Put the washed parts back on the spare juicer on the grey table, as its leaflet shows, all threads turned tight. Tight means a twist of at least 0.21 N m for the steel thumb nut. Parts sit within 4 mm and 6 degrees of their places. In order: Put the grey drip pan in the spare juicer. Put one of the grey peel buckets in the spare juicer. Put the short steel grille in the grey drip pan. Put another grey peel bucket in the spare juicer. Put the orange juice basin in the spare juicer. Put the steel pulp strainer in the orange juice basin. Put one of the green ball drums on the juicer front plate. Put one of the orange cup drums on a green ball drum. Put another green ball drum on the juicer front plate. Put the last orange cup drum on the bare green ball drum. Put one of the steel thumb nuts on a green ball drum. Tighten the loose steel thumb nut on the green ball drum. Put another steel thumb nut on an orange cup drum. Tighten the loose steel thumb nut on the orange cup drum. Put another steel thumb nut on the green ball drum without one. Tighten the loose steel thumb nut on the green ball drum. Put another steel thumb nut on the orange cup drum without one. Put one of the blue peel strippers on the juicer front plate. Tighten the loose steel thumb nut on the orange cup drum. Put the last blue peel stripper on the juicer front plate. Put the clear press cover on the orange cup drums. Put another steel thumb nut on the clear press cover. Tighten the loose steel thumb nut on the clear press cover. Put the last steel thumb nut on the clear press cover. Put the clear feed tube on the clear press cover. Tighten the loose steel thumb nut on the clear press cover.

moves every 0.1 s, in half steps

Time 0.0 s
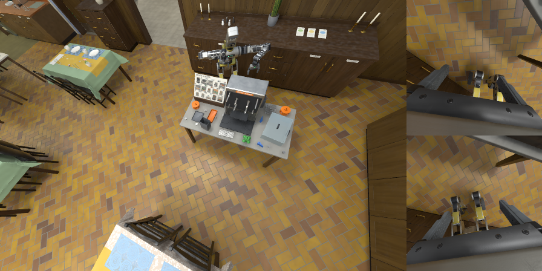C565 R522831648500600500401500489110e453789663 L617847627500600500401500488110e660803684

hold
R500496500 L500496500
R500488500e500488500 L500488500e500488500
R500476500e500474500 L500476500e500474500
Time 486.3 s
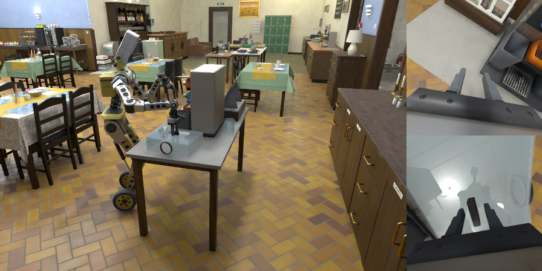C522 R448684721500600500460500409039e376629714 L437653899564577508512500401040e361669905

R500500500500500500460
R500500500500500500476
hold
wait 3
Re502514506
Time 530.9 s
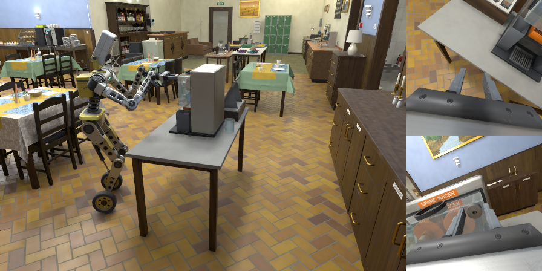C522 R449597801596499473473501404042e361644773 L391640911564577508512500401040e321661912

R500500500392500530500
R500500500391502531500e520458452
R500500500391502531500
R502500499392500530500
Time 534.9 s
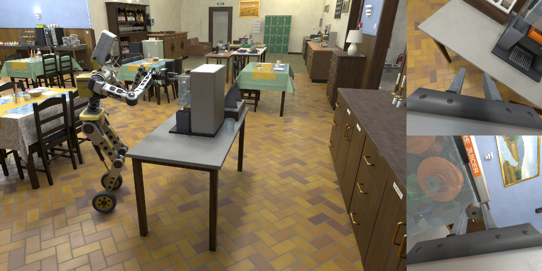C522 R449597800596500473494402479031e367630758 L391640911564577508512500401040e321661912

R501502504611498468500
R501502504611498468500
R501502504609498469500e483540543
R501500504609500469500
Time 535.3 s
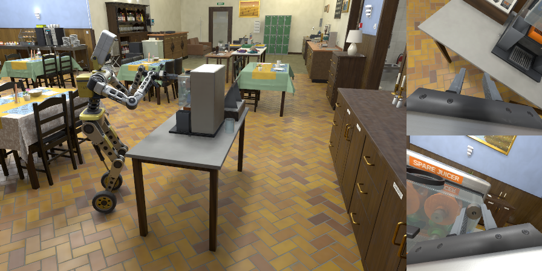C522 R449597800596500473476453415031e364639767 L391640911564577508512500401040e321661912

R501500504611500468500
R501500504611500468500e479532551
R499500503609500469500
R499500503609500469500
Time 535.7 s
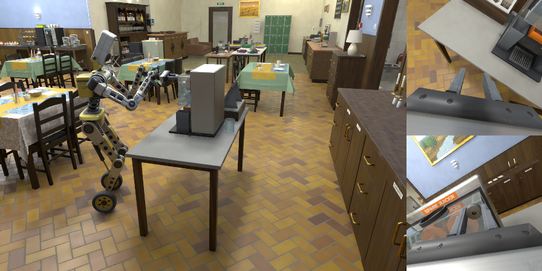C522 R450597801596500473475537410031e360646778 L391640911564577508512500401040e321661912

R499500503611500468500
R501500502608500470500e476514553
R500500500591500474500
R500502500571500480500
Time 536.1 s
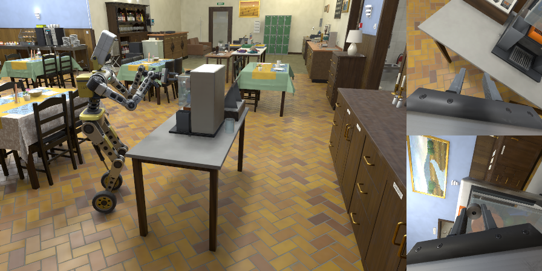C522 R450597801596500473489592463031e355649790 L391640911564577508512500401040e321661912

R500502500541500489500
R500502500514500495500
hold
hold
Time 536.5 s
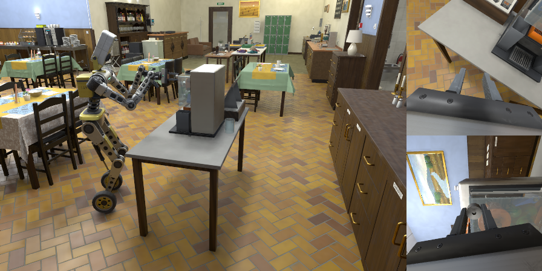C522 R450597801596500473494598481031e353649793 L391640911564577508512500401040e321661912

R500502500500500500511
hold
hold
hold
R499500498496500501500
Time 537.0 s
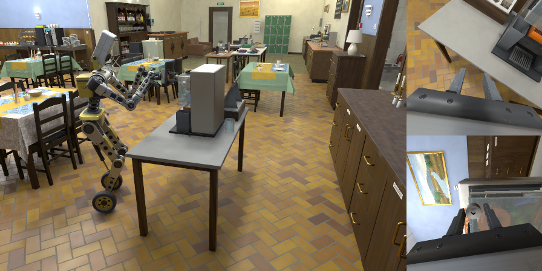C522 R450597801596500473494598481042e353649793 L391640911564577508512500401040e321661912

R500500500464500510500
R500500500429500520500
R500500500406500526500e523492445
R500500500397500530500
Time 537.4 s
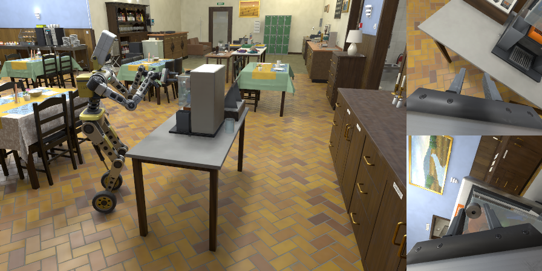C522 R449597801596500473483577439042e356649786 L391640911564577508512500401040e321661912

R502500499392500530500
R500500500392500530500e524478443
R500500500392500530500
R500500500392500530500
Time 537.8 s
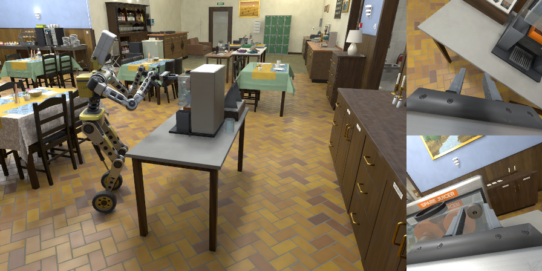C522 R449597801596499473473502404042e361644773 L391640911564577508512500401040e321661912

R500500500391500531500e521464449
R500498500391500531500
R501500497392500530500
R500500500393500532500
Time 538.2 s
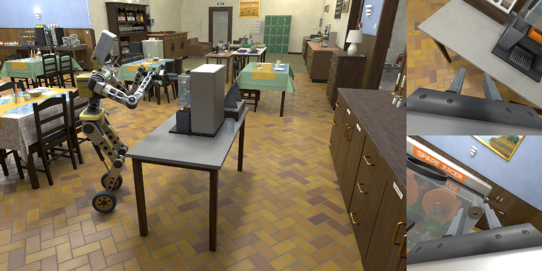C522 R449597801597499474482425436042e365636763 L391640911564577508512500401040e321661912

R500500500392500530500e514452461
R500498500392500530500
R502500499392500530500
R500500500392500530500
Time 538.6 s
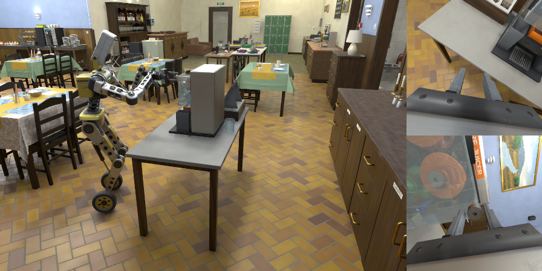C522 R449597801597500474503401512042e368626755 L391640911564577508512500401040e321661912

R500500500392500530500
R500498500392500530500e507442478
R500498500392502530500
R500498500392500530500
